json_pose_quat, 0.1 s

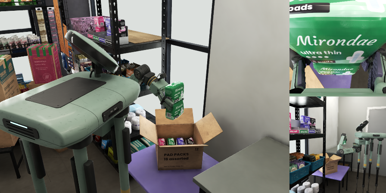R 401 -268 1141, -20 -87 -46, -97 23 -1, 87. Base. Camera -610 -643 1641, 81 44 -40, 47 -88 -2
{"arm": {"position": [0.401, -0.268, 1.141], "rotation": [0.405, 0.531, -0.670, 0.325], "gripper": 0.087}, "base": [0.000, 0.000, 0.000]}

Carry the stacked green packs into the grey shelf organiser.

{"arm": {"position": [0.402, -0.254, 1.149], "rotation": [0.409, 0.525, -0.674, 0.321], "gripper": 0.086}}
